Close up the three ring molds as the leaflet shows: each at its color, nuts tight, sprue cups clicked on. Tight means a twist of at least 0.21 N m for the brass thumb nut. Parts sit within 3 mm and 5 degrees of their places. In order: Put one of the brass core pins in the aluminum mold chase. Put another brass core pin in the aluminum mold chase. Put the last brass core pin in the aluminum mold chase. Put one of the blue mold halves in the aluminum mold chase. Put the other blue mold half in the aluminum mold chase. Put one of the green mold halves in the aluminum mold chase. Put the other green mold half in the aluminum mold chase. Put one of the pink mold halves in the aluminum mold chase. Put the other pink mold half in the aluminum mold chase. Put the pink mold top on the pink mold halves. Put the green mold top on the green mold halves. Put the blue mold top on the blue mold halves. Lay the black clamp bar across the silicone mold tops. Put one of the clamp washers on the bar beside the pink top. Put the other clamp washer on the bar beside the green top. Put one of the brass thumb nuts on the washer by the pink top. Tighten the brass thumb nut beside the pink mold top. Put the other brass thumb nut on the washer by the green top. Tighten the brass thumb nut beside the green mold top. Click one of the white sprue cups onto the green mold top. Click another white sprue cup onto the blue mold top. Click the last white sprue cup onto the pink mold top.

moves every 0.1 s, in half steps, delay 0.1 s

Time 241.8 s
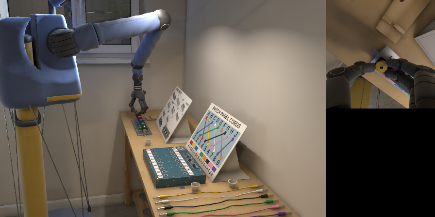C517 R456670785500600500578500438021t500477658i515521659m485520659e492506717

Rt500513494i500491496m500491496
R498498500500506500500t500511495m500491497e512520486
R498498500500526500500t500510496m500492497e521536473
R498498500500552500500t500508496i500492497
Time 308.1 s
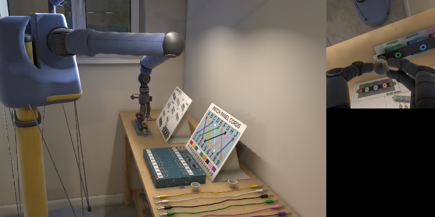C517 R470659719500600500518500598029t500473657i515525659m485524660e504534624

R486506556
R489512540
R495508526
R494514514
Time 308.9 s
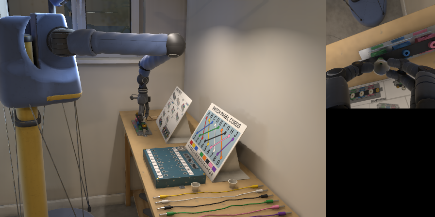C517 R468663732500600501518499598029t500473657i515525659m485524660e507536641

R496498500
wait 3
R498500500
R498504500
R498506502
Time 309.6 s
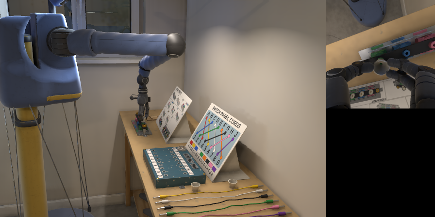C517 R468664731500600501518499598029t500473657i515525659m485524660e507537641

R496504502
R496502500
R496502500
R498502500
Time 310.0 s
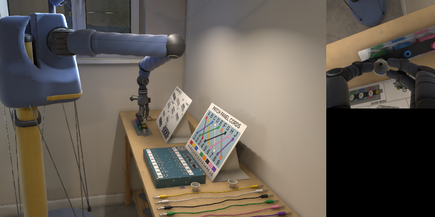C517 R467665732500600501518499598029t500473657i515525659m485524660e507538641

R498504502
R498506502
R498508502
R498506500
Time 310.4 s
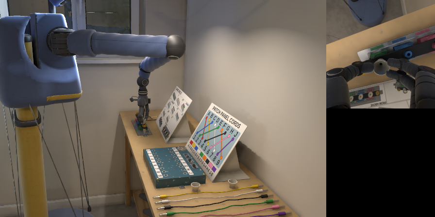C517 R467667732500600501519499598029t500473657i515525659m485524660e507539641

hold
Rt500509498m500491496
R498496502
R498494502
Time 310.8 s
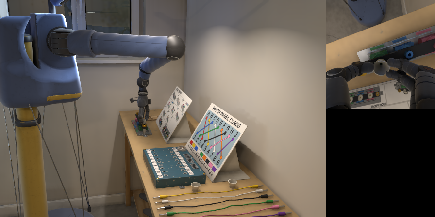C517 R468667731500600501518499598029t500473657i515524659m485524660e507539641

R496492502
hold
hold
R496496500
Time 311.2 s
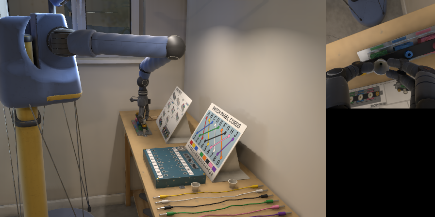C517 R467667732500600501518499598029t500472659i515524660m485524660e507539641

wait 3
Rt500509496m500492497
Rt500504499i500497499m500496499
R498494502t500499500i500501500m500501500
Rt500498500i500502500m500502500
Rt500497499i500503499m500503499
Rt500497500i500503500m500503500
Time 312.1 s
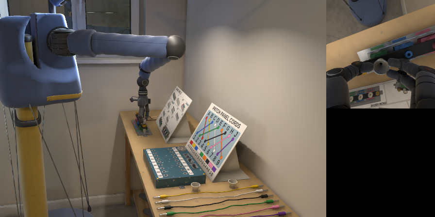C517 R468667732500600501518499598033t500471659i515526660m485526661e507539641

R498496500t500497500m500503500
Rt500499500i500502500
Rm500502500
Ri500501500
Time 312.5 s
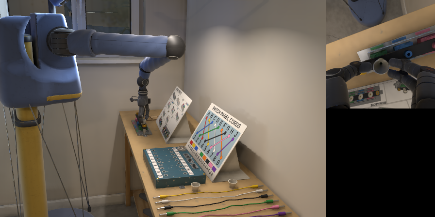C517 R468666732500600501518499598038t500468659i515528660m485528660e507539641

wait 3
R496488502
R496476502t500499500i500502500m500501500
R500470494t500498500i500503500m500502500
R501474482
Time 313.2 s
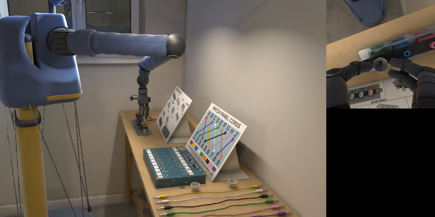C517 R468663732501600501518499598040t500468659i515530660m485530660e507537641

R507480464500498500500
R514488446500496500500
R524492425500488500500e479488407
R529494409500480500500
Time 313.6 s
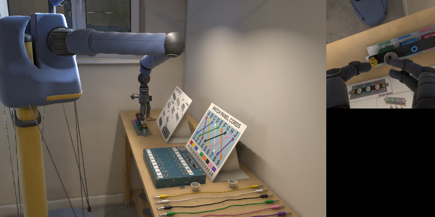C517 R470660722501600502516498599044t500466659i515532660m485532660e506535630

R533494403500474500500
R531496399498470500500
R531492401498468500500e451494383
R533492401498466500500e445494385
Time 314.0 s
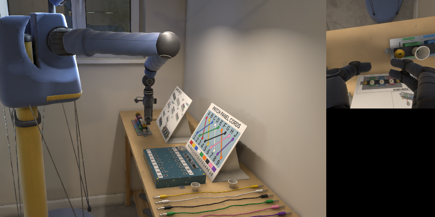C517 R478659700500600502495498600044t500466659i515532660m485532660e498533605

R535494399498466500500e439496386
R535494399498466500500e433502386
R533494399498468500500e431502396
R533496397498468500500e427508402
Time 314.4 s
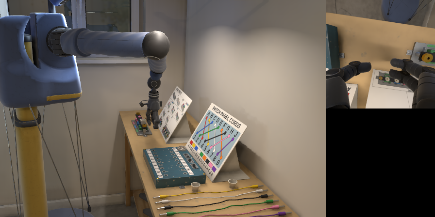C517 R486659678500600502470498595044t500466659i515532660m485532660e485532581

R535494399498466498500e425506408
R533494401498466498500e426510416
R535492401498466500500e424512418
R535494399498468500500e426514428
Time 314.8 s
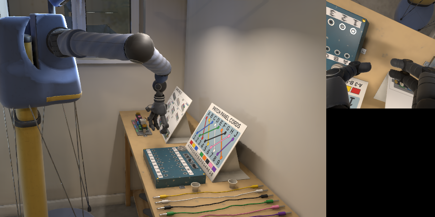C517 R494658656500600501447499585044t500466659i515532660m485532660e469534561

R533494401498468500500e428512434
R533494399498466498500e428512442
R535494399498466498500
R535494401498468498500
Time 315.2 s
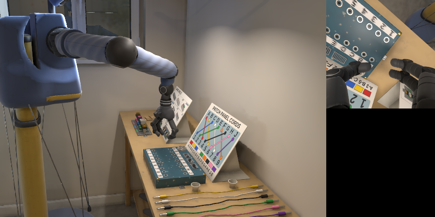C517 R502657633499600501428499569044t500466659i515532660m485532660e453536547

R533494401498468500500
R533494401498466500500
R535494401500466498500
R535494401500468498500
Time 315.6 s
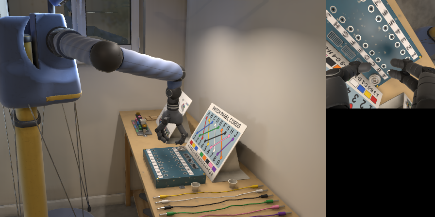C517 R510657611499600501413499549044t500466659i515532660m485532660e440539538

R533494401498468498500
R535496401498466498500
R535500401498466498500e478508491
R535500401498468498500e482512495
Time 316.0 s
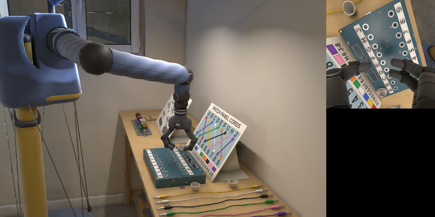C517 R517656589499600501403499525044t500466659i515532660m485532660e431541533

R535504401498468498500
R533508401498468498500
R531518405498468498500
R532522415498470498500
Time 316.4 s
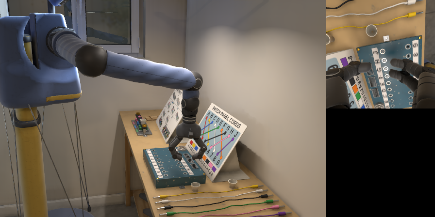C517 R525659567499600501400499501044t500466659i515532660m485532660e428543532

R526532423498476498500
R520540437498484498500
R517538452498492498500
R513534464498496498500
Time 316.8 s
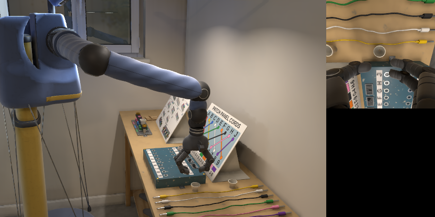C517 R531667551499600501401499485044t500466659i515532660m485532660e431542533

R507528478
R502520488
R500512498
R498508500
